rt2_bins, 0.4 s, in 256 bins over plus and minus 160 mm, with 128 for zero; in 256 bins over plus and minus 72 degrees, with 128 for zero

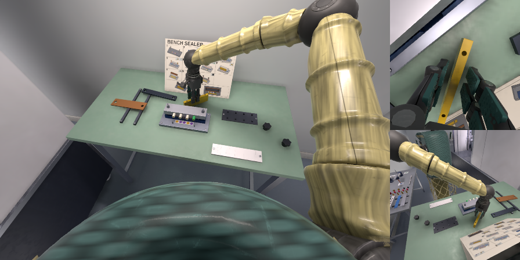R 819 -34 62, -1 0 -100, 92 40 -1, 32. Base. Head -3 54. Camera 124 -4 695, 59 -3 -81, -5 -100 0

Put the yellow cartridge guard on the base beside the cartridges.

0 128 128 128 128 128 128 237 128 128 128 128 128
